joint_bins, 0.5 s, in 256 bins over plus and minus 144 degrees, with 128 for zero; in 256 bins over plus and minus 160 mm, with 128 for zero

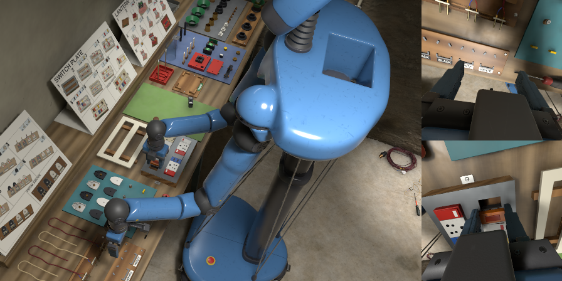R joints -39 14 85 0 -100 -48, 427 61 57, 0 -1 -100, 100 -6 1, 43. L joints 37 10 104 0 -114 -36, 404 456 128, 0 0 -100, 0 -100 0, 94. Torso joints 762. Base. Camera 84 985 1508, 9 -61 -79, -95 -28 11

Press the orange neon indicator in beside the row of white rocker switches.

128 128 126 128 129 128 92 128 128 128 128 128 128 255 128 128 128 128
